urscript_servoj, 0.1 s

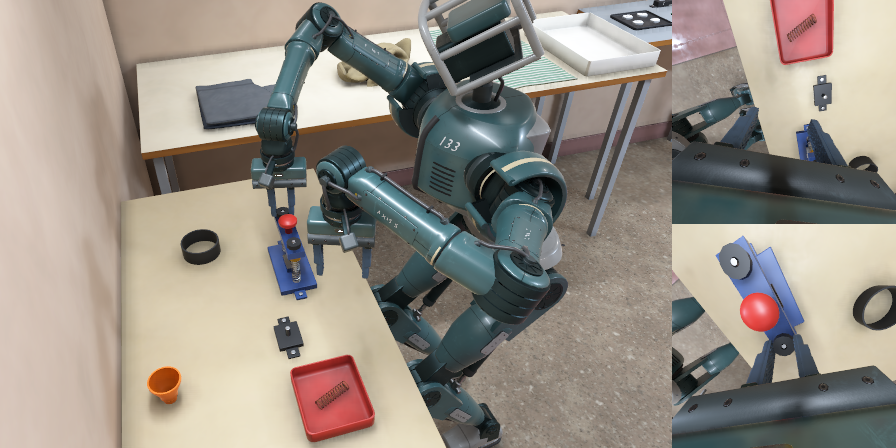R joints 129 12 -124 90 -50 71 164, 454 -34 930, 0 0 -100, 97 -25 0, 27. L joints 113 55 -89 109 110 -105 -56, 401 242 990, -1 0 -100, 92 -39 -1, 69. Torso joints 266. Base. Camera 614 945 1691, -21 -74 -63, -96 28 -1
servoj([2.2499, 0.2054, -2.1579, 1.5792, -0.8651, 1.2316, 2.8639]) # right
rq_move(193) # right
servoj([1.9757, 0.9615, -1.5515, 1.9059, 1.9151, -1.8278, -0.9819]) # left
rq_move(95) # left
set_torso([0.266])
set_base([0.000, 0.000, 0.0000])

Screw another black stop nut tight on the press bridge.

servoj([2.2429, 0.2113, -2.1507, 1.5778, -0.8762, 1.2467, 2.8097]) # right
rq_move(158) # right
set_base([0.000, 0.000, -0.0001])
